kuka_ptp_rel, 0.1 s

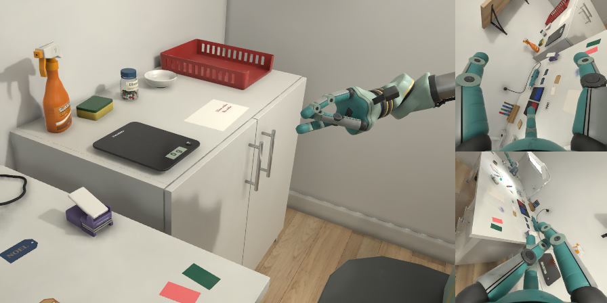R joints 47 107 -74 107 -3 71 113, 358 -399 253, 51 86 -7, 83 -47 31, 31, tips 0 30 134, 15 13 155, -18 10 156. L joints -2 62 13 143 94 -38 75, 411 205 283, 66 -75 -7, -72 -59 -36, 142, tips 0 82 147, 71 -41 147, -71 -41 147. Torso joints 263. Camera 174 333 594, 38 -79 -49, -88 -47 6

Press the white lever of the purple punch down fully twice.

R: GRIP(8.4)
R: SET_thumb({thumb_x 0.0, thumb_y -10.9, thumb_z 4.8})
R: SET_index({index_x 1.1, index_y -0.9, index_z -17.7})
R: SET_middle({middle_x -0.9, middle_y 0.6, middle_z -17.7})
